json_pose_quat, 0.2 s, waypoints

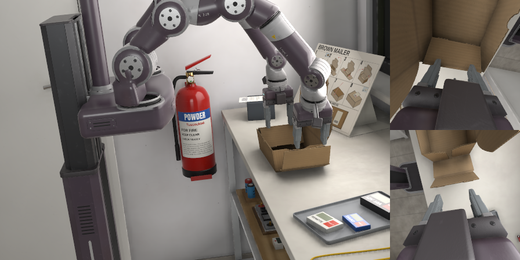R 516 -177 140, 0 37 -93, 100 4 1, 66. L 496 180 89, 0 4 -100, -100 -6 0, 67. Base. Camera 160 -1659 676, 2 95 -30, 99 -6 -10
{"right": {"position": [0.516, -0.177, 0.140], "rotation": [0.130, -0.678, -0.711, -0.133], "gripper": 0.066}, "left": {"position": [0.496, 0.180, 0.089], "rotation": [0.014, -0.726, 0.687, 0.013], "gripper": 0.067}, "base": [0.000, 0.000, 0.000]}

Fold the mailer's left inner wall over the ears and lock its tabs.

{"right": {"position": [0.517, -0.177, 0.139], "rotation": [0.130, -0.679, -0.711, -0.133]}, "left": {"position": [0.496, 0.180, 0.079], "rotation": [0.013, -0.726, 0.687, 0.010]}}
